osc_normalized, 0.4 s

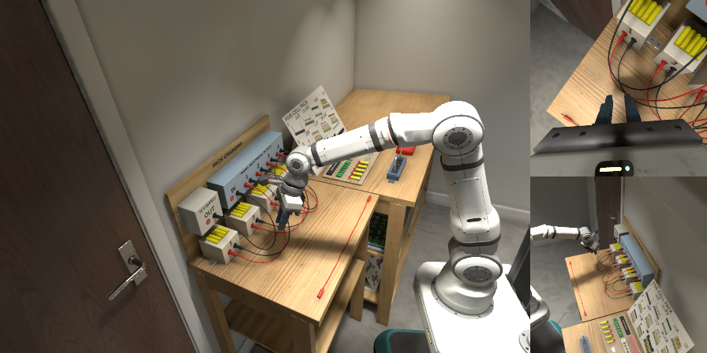R 594 -64 143, 33 10 -94, 32 -95 1, 21. Base. Camera 454 681 821, 18 -81 -55, -98 -14 -12

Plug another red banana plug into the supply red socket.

[-0.314, 0.296, -0.157, 0.006, -0.006, 0.452, 0.63, 0.000, 0.000, 0.000]
